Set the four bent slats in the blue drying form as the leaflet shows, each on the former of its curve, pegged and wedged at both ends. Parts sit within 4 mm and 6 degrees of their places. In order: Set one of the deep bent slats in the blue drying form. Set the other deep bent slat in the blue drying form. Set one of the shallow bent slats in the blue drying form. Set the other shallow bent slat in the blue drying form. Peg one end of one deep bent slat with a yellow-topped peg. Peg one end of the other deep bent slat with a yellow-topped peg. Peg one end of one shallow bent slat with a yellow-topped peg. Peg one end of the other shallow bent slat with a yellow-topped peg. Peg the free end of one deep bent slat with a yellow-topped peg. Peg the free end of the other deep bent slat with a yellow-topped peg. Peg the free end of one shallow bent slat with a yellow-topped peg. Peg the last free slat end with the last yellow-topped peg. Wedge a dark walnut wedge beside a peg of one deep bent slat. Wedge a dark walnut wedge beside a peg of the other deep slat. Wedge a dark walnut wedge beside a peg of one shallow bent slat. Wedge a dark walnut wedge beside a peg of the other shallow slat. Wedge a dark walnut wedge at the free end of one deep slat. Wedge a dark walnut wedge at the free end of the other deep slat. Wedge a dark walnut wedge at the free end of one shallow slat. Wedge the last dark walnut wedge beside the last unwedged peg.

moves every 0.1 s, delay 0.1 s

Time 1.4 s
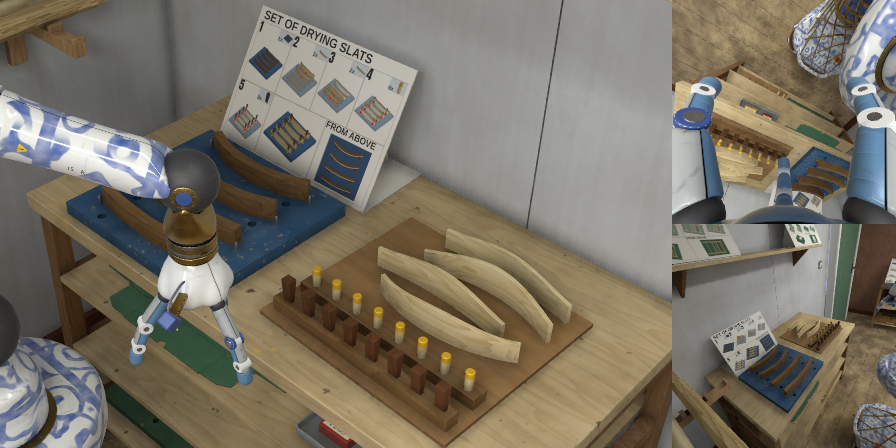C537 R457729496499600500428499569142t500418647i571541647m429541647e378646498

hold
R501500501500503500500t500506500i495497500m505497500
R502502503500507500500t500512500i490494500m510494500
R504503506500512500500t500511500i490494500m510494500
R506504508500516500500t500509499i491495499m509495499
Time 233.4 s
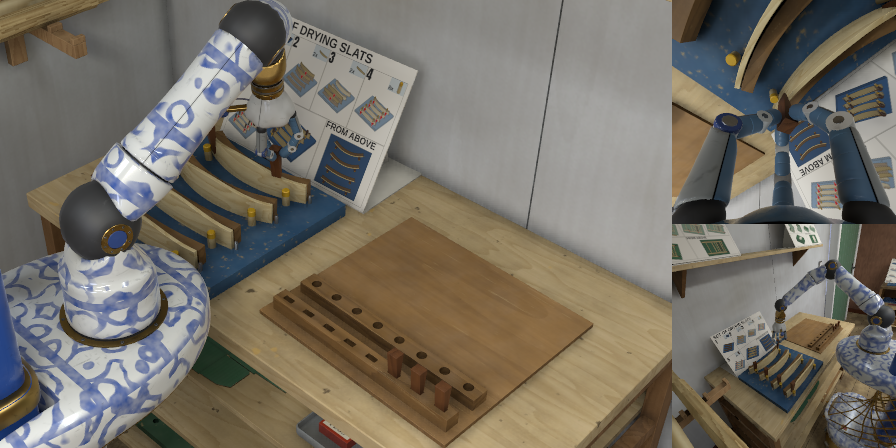C537 R474770670506599515540484590014t500488643i516506645m485506645e470667590

hold
Ri490499496
hold
hold
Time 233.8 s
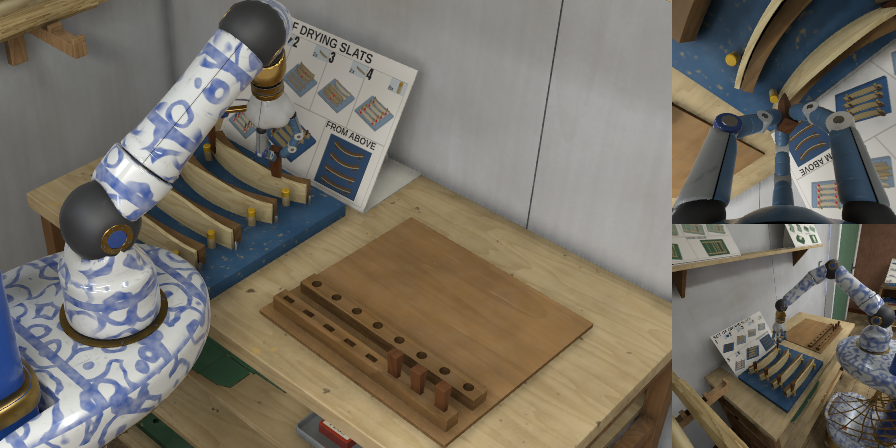C537 R474770670506599516540483590014t500488643i516506645m485506645e470666590

R500505502502500499500
R500510503503499498500
R500515503
R503517502i490498496
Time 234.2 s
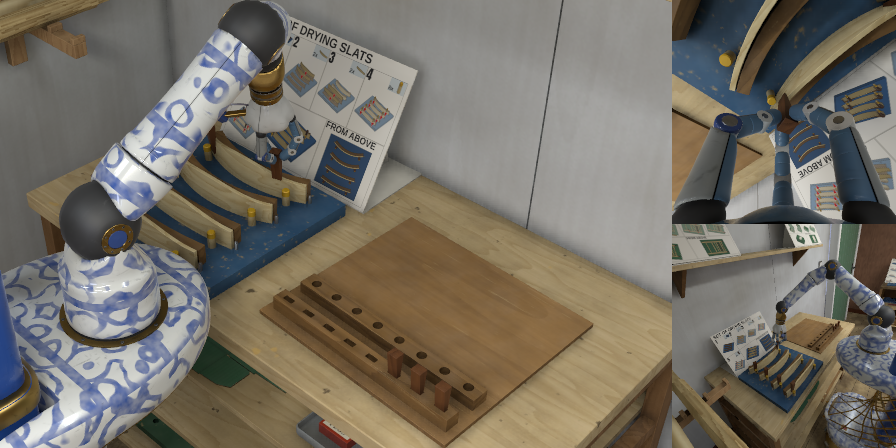C537 R474772671508598518539480590014t500488643i516506645m485506645e470667591

R507512500
R510505497
R511502496
R510501496
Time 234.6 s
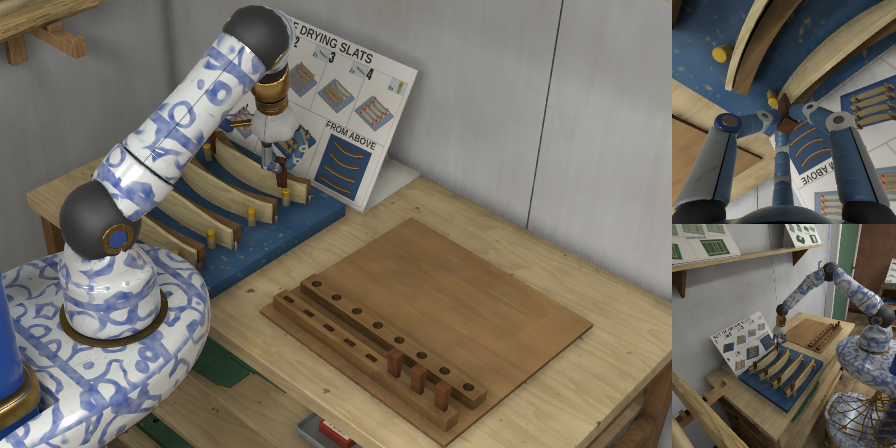C537 R477777670508598518539480590014t500488643i516506645m485506645e471669592

R506500497
hold
hold
hold
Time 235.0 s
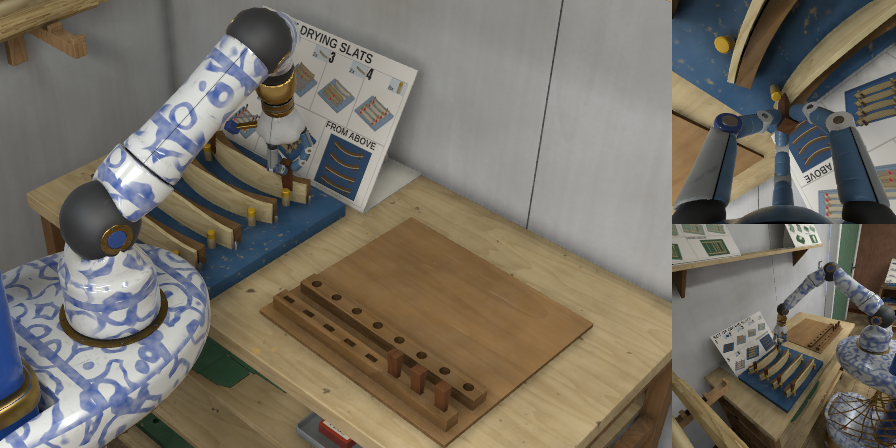C537 R479777669508598518539480590014t500488643i516506645m485506645e473669591

R500502500
R500504500
R500504501
R500504501i492499497m507499497
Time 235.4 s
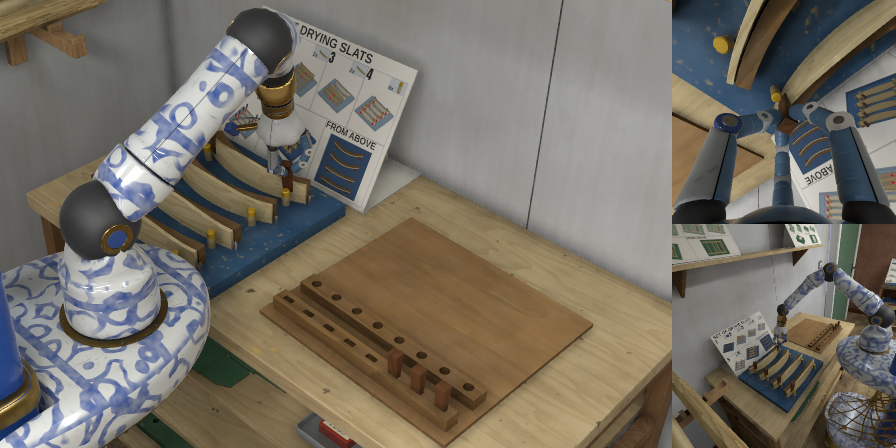C537 R479778669508598518539480590014t500488643i516506645m485506645e473670591

Ri497500499m503500499
Rt500499500i501500500m499500500
Rt500498500i501501500m499501500
Rt500497500i502501500m499501500
Rt500497500m498501500
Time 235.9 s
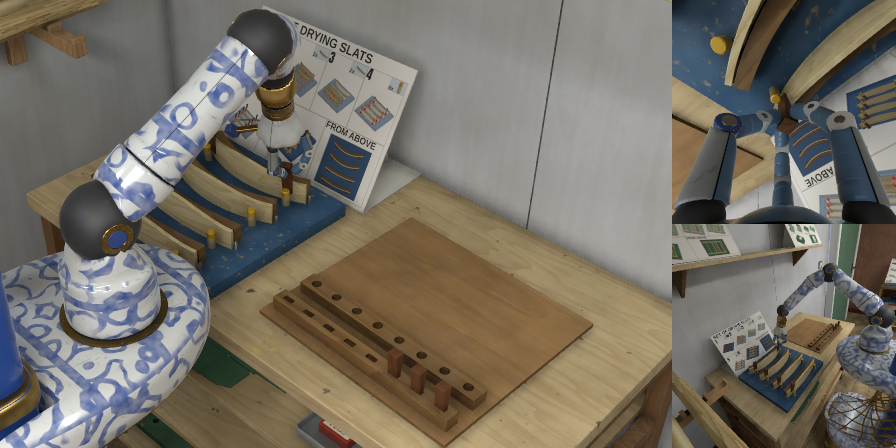C537 R479779670508598518539480590017t500487643i518507645m483506646e473671592

Rt500494501i504503500m496503500
Rt500492502i504504501m496504501
Rt500492502i503504501m497504501
Rt500494502i501503501m498503501
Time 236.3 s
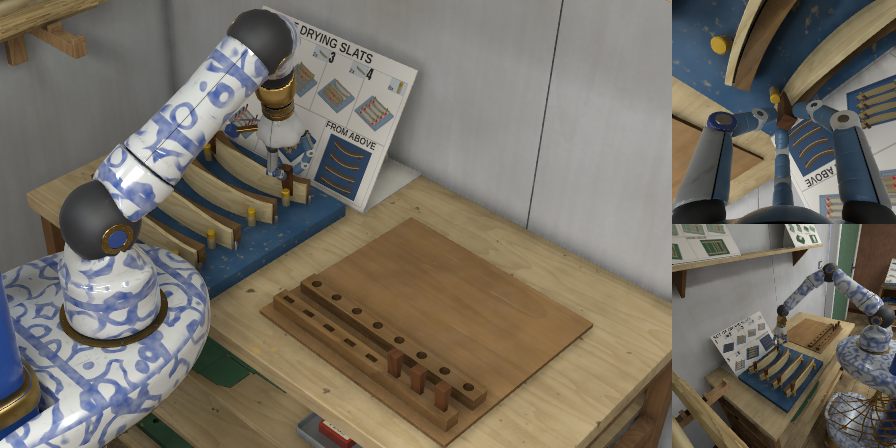C537 R479779670508598518539480590024t500483644i520508645m481508645e473671592

R500499499m499502500
R500492499t500498501
R500485497m499501500e501493492
R503478489500501500500e501487485
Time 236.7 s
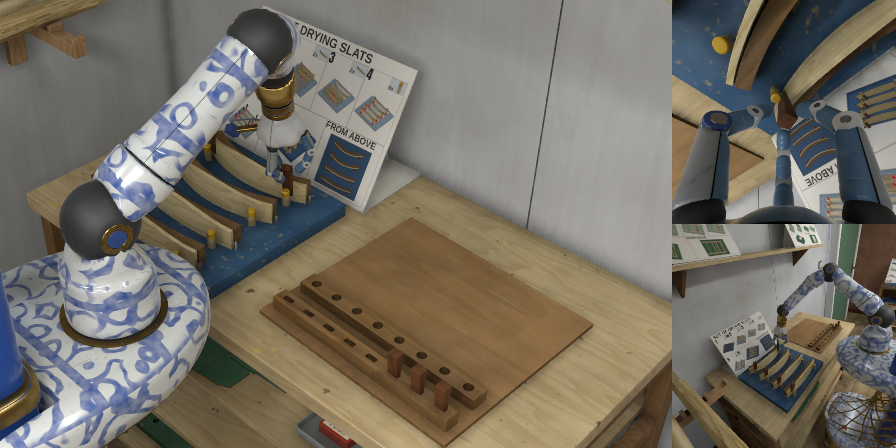C537 R479778669508598518539480590033t500475646i522512646m479512646e473670591

R508476479500502500500i500501500e500481477
R513483466499503500500e501479471
R517493455499504500500
R520499450499505501500
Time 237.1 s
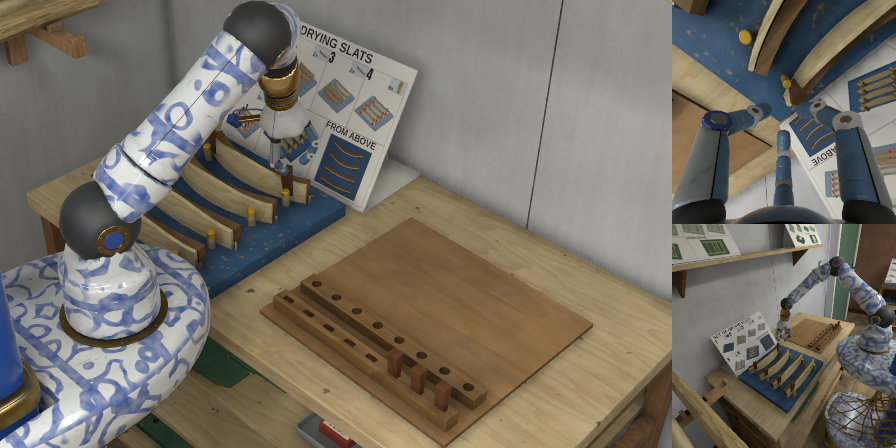C537 R481770663508598519540480589034t500475646i522512647m478512646e473663582

R520500448499505501500
R520500449498505501500
R520500449498505501500
R520500449498505500500e500490467
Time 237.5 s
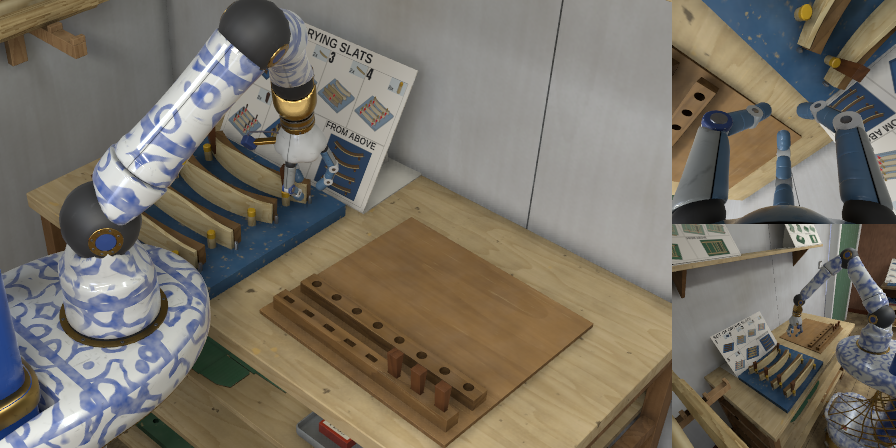C537 R490769639509598517548481586034t500475646i522513647m478512646e473655568

R520501448498505500500e499491466
R521500449499504501500
R520500449499504501500
R520500449499505500500
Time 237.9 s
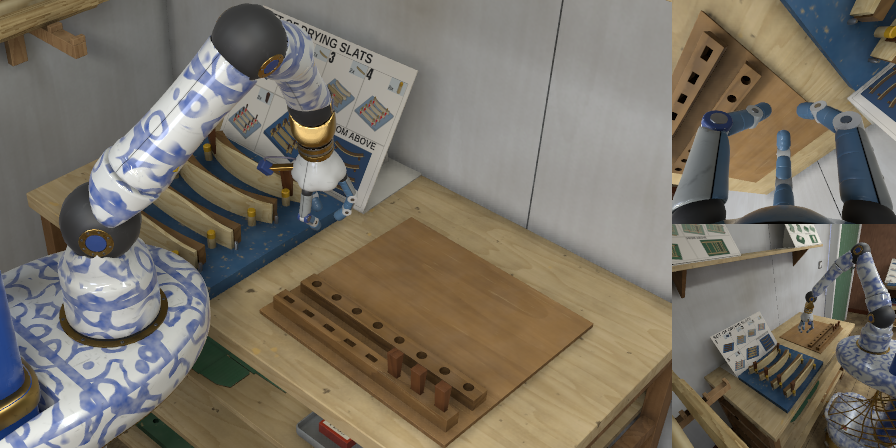C537 R498769617509599515554483583034t500475646i522513647m478512646e472651553

R520500449498505500500
R521500449498505500500
R521500449499505501500
R520500448499505500500e496501468
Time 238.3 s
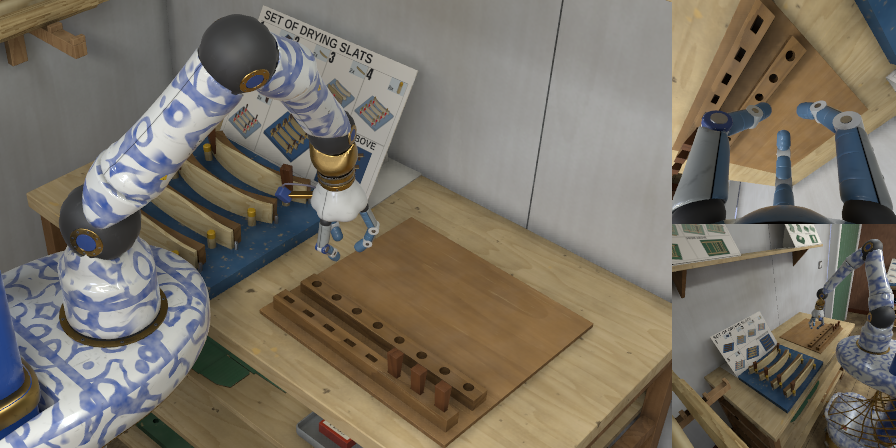C537 R505769598509599513559484579034t500475646i522513647m478512646e469649541

R520500448498505500500
R520500449498505500500
R520500449499505501500
R520500449499505500500
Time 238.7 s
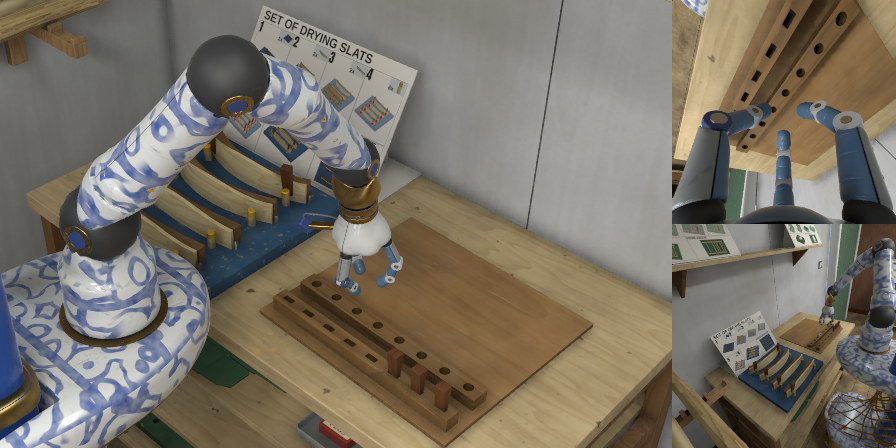C537 R514769574509599511565486575034t500475646i522513647m478512646e467649527

R520503450498505500500
R516516459498504500500
R512528470499503500500e514518485
R507529484
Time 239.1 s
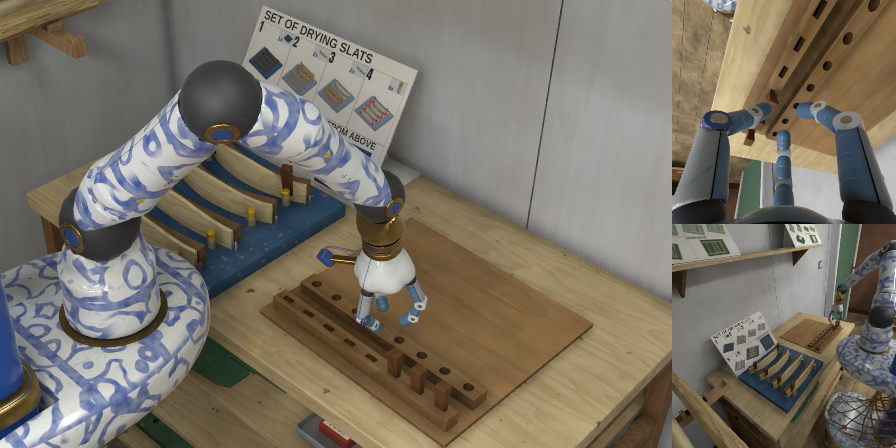C537 R521771555509599509570487571034t500475646i522513647m478512646e467653517

R502522495
R499511501
hold
R500500500
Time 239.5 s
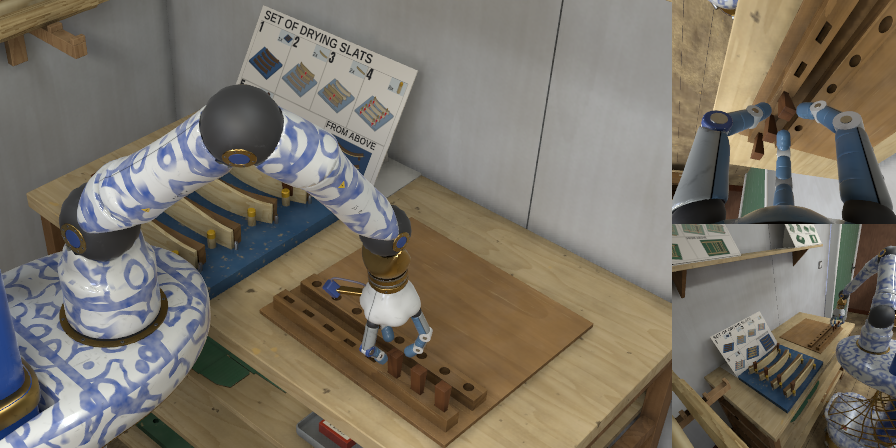C537 R523782549509599509571488570034t500475646i522513647m478512646e472658515

hold
hold
hold
R500505500
R500511500501501500500
